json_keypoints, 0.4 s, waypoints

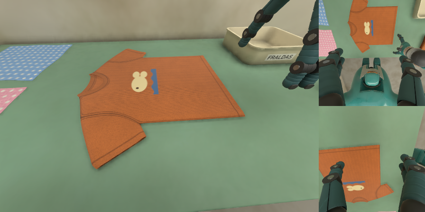R 393 -194 141, -1 1 -100, -100 -4 1, 126, tips 0 -75 146, 12 74 147, -12 74 147. L 439 18 470, 0 0 -100, 0 -100 0, 126, tips 0 75 145, 12 -74 147, -12 -74 147. Base. Head 0 49. Camera 186 0 236, 66 0 -75, 0 -100 0
{"right": {"points": [394.7, -195.0, 261.2, 466.0, -190.9, 140.2, 320.0, -197.3, 142.2], "thumb": [0.0, -74.9, 145.6], "index": [11.5, 73.7, 146.7], "middle": [-11.5, 73.7, 146.7]}, "left": {"points": [438.7, 18.2, 590.3, 439.2, -55.2, 470.5, 438.9, 90.9, 470.1], "thumb": [0.0, 75.1, 145.4], "index": [11.5, -74.0, 146.6], "middle": [-11.5, -74.0, 146.6]}, "base": [0.0, 0.0, 0.000], "head": [0.001, 0.851]}

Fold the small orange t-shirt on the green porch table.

{"right": {"points": [393.4, -190.6, 259.8, 465.4, -185.8, 139.2, 319.6, -196.3, 140.3], "index": [11.5, 73.6, 146.8], "middle": [-11.5, 73.6, 146.8]}, "left": {"points": [438.9, 18.0, 590.3, 439.4, -55.4, 470.5, 439.0, 90.7, 470.1]}, "base": [0.0, 0.2, 0.000]}
